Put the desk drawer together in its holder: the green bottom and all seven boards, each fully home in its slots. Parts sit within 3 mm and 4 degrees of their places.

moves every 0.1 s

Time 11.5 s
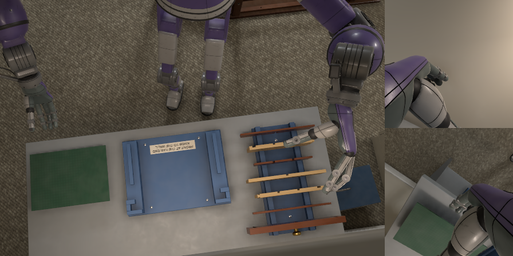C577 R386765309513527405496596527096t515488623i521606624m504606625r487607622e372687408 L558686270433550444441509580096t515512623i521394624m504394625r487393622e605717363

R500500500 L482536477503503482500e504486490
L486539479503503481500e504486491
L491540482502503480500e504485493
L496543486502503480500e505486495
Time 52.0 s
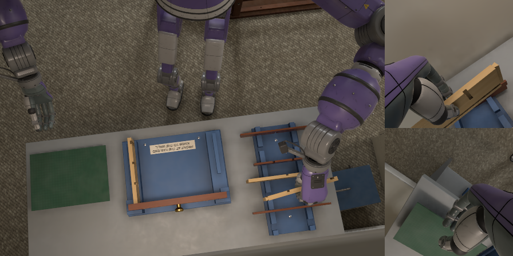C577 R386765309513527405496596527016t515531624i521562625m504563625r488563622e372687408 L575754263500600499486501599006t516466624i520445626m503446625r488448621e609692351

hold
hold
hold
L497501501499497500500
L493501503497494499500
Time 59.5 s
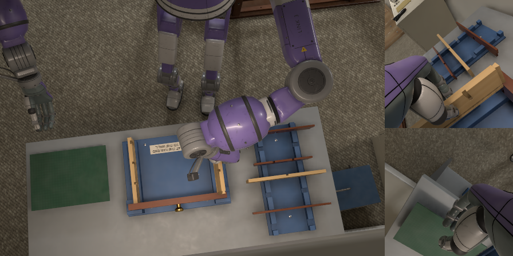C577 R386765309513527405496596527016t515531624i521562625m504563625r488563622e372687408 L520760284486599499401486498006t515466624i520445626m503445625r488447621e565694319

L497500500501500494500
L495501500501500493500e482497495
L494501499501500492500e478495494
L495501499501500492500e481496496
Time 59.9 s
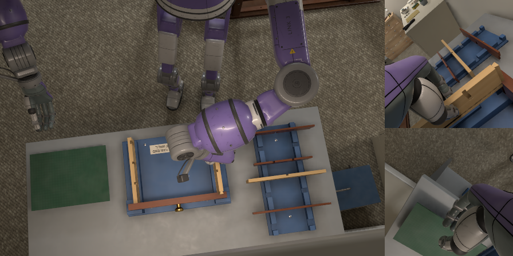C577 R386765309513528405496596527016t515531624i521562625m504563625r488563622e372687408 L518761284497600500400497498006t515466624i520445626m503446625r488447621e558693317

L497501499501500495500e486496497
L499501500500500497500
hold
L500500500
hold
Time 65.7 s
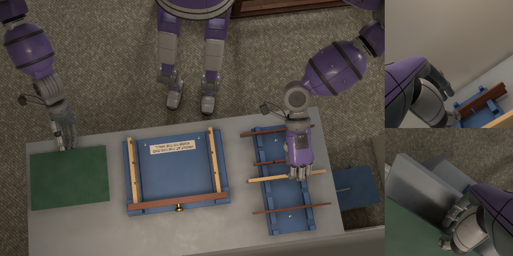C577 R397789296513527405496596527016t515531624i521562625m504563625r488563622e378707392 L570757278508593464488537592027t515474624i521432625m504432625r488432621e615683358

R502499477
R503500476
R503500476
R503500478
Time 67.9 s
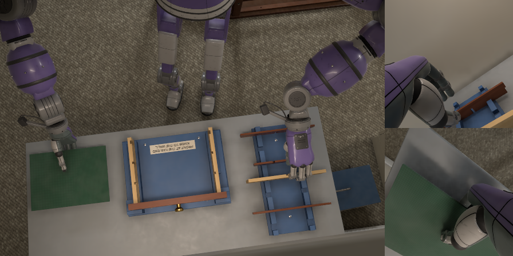C577 R399789282513527405496596527000t515540623i522553625m504554625r488556621e384710380 L570757278508593464488537592027t515474624i521432625m504432625r488432621e615683358

Rt504529485
Rr500497499
hold
hold
Rt504529486
hold
hold
Rt503529485
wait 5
R500500500498500501500
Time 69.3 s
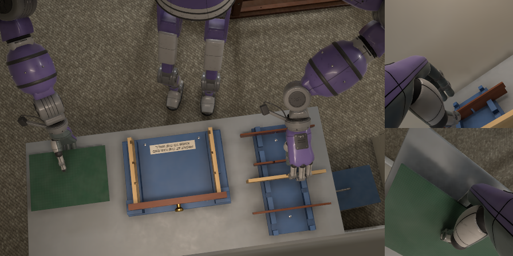C577 R399788281513527405496596527000t516541623i524553625m505554625r488556621e384710380 L570757278508593464488537592027t515474624i521432625m504432625r488432621e615683358

R500499500494500503500
R500497500490499505500
R500495502488499506500
R500493506488500506500
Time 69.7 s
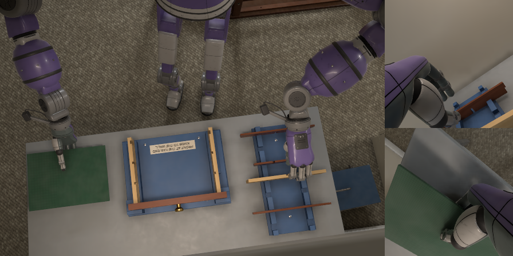C577 R399787282512514402488599512000t516541623i524553625m505554625r488555621e384715385 L570757278508593464488537592027t515474624i521432625m504432625r488432621e615683358

R499490511491500505500
R497486518495499502500
R496484523
R497488520499500500500
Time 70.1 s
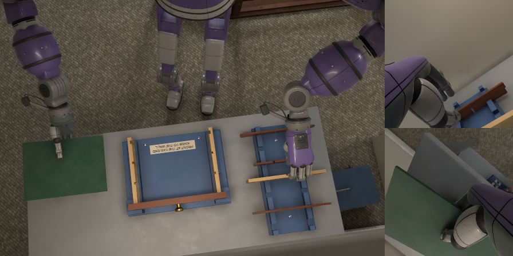C577 R397780290513508401485599506000t516540623i524553625m505554625r488555621e381715396 L570757278508593464488537592027t515474624i521432625m504432625r488432621e615683358

R498492513
R500496506
hold
hold
hold
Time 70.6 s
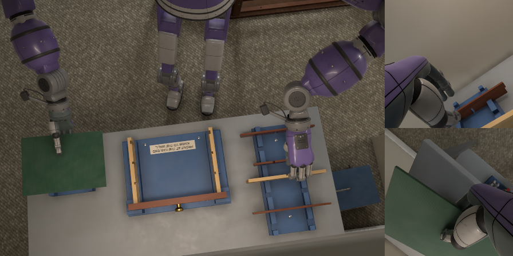C577 R397779293512508401485599506000t516540623i524553625m505554625r488555621e380713399 L570757278508593464488537592027t515474624i521432625m504432625r488432621e615683358

R500500501
Re497493495
Re495489491
Re496489490
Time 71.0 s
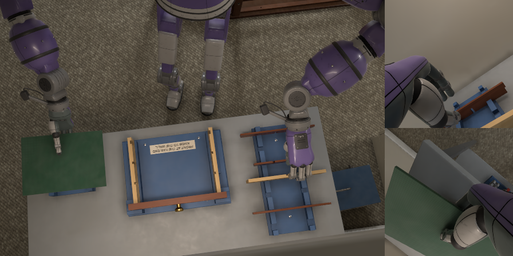C577 R397779293512507401485599506000t516540623i524553625m505554625r488555621e379710397 L570757278508593464488537592027t515474624i521432625m504432625r488432621e615683358

Re497490491
Re497489491
Re497490492
R500500506500500499500
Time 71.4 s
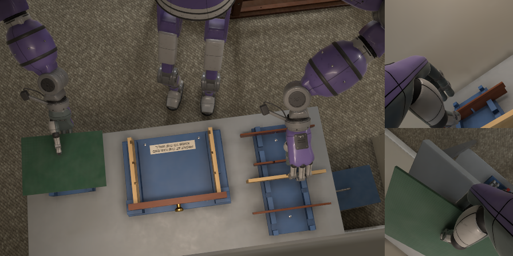C577 R397779293513507401485599506000t516540623i524553625m505554625r488555621e378706393 L570757278508593464488537592027t515474624i521432625m504432625r488432621e615683358

R501501514499500498500
R502503527498500495500
R503505539497500493500
R505506547495500492500
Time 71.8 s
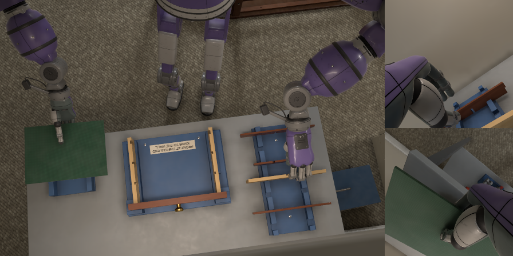C577 R398780304513504401492600503000t516540623i524553625m505554625r488555621e376705402 L570757278508593464488537592027t515474624i521432625m504432625r488432621e615683358

R509508549494499492500e499498534
R517511546494499494500e502501526
R526512540493500496500
R535514536493500497500 L500500499
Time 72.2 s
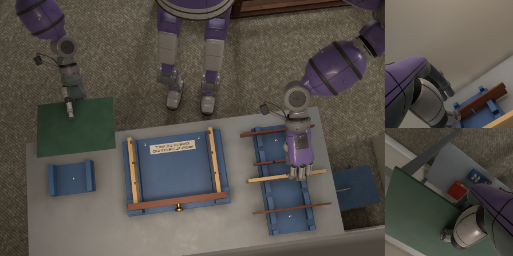C577 R405784324513495401501600495000t516540623i524553625m505554625r488555621e377706415 L570756278508593464488537592027t515474624i521432625m504432625r488432621e615683358

R540514530492499498500
R544512522492500499500
R549512516494500499500
R552509509494500499500 L500500500
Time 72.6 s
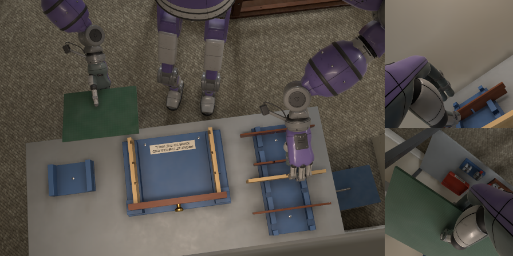C577 R424790335513484402504599484000t516540623i524553625m505554625r488555621e384718419 L570757278508593464488537592027t515474624i521432625m504432625r488432621e615683358

R554508505494500500500
R554508504495500500500
R554508503495500499500
R553508503495499499500
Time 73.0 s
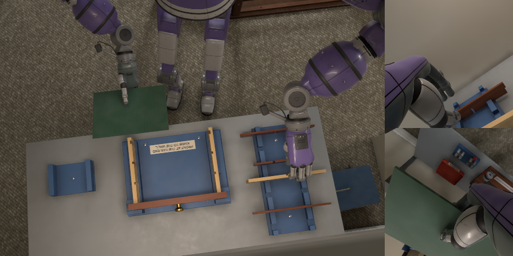C577 R448793337513476404504597476000t516540623i524553625m505554625r488555621e397734421 L570757278508593464488537592027t515474624i521432625m504432625r488432621e615683358

R552507503496499499500e534528498
R547506502496500499500e533525497
R541504500497500500500e530520497
R531502498
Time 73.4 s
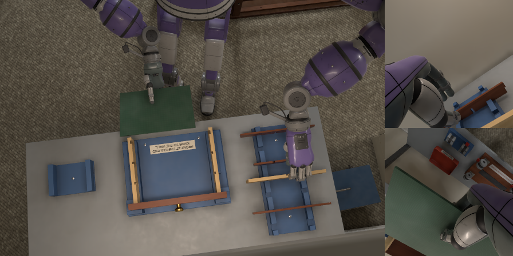C577 R468795338513470405505595470000t516540623i524553625m505554625r488555621e411745421 L570757278508593464488537592027t515474624i521432625m504432625r488432621e615683358

R523501496
R515501497
R509500498e510504503
R504500499
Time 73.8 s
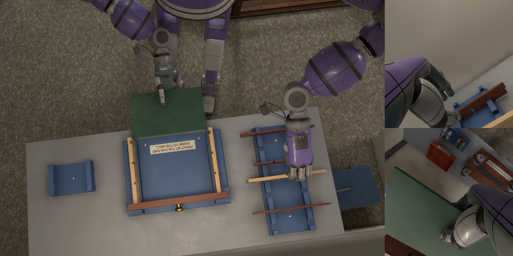C577 R476796337513470406505595470000t516540623i524553625m505554625r488555621e417748421 L570757278508593464488537592027t515474624i521432625m504432625r488432621e615683358

hold
hold
R500500500499500499500
R500500500498500499500
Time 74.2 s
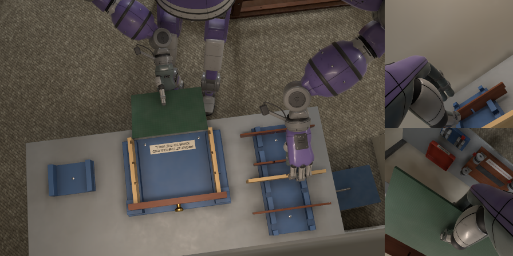C577 R476796337513469406506595469000t516540623i524553625m505554625r488555621e418748421 L570757278508593464488537592027t515474624i521432625m504432625r488432621e615683358

R500500499
R500500497499500500500
R501500497
R501501498
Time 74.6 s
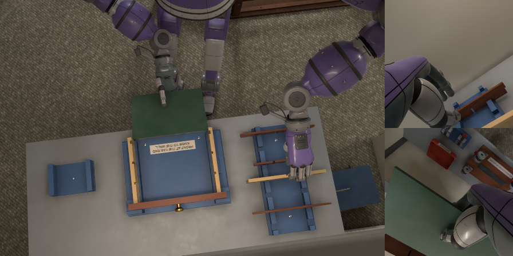C577 R476796336513468406506595468000t516540623i524553625m505554625r488555621e419748420 L570757278508593464488537592027t515474624i521432625m504432625r488432621e615683358

R500501498
R500501498
R500501498
R500501499
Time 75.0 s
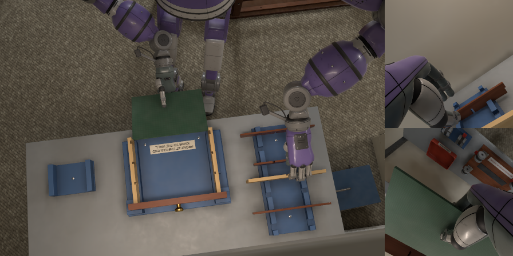C577 R476797335513468406506595468000t516540623i524553625m505554625r488555621e419749420 L570757278508593464488537592027t515474624i521432625m504432625r488432621e615683358

R500501499
R500500499501500500500
R500494501506500501500
R500488503511500501500e488494504
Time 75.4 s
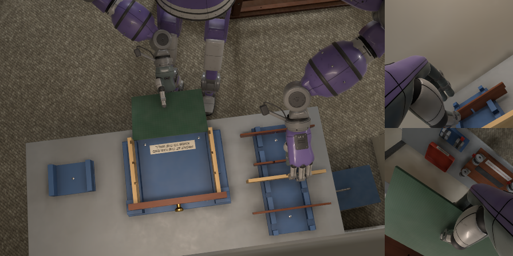C577 R476795335513474404505596474000t516540623i524553625m505554625r488555621e418748421 L570757278508593464488537592027t515474624i521432625m504432625r488432621e615683358

R499484502513500501500e484493498
R500484501512500502500e488494500
R501490500507500501500e496497502
Re499499502
